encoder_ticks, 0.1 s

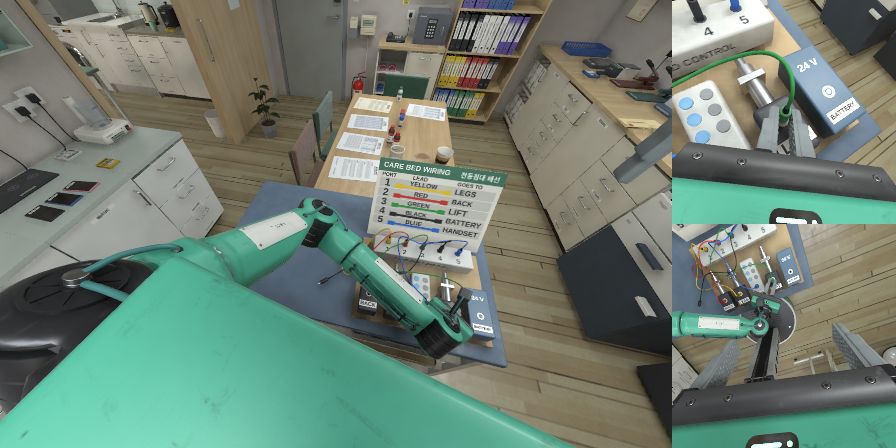R joints 145 51 -113 114 -51 97 -122, 436 -246 588, 0 0 -100, 0 -100 0, 110. L joints 59 -1 -110 99 6 -76 93, 444 -195 87, 66 -35 -67, -47 -88 -1, 13. Torso joints 832. Base. Head 24 52. Camera 122 30 746, 56 25 -79, 41 -91 0
3702,2625,763,3341,1467,3154,664,110,2722,2034,795,3177,2119,1179,3103,13,832,0,0,2048,2322,2639

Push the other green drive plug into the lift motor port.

3702,2626,763,3339,1468,3156,662,110,2708,2033,789,3157,2121,1195,3100,0,831,0,0,2048,2321,2639
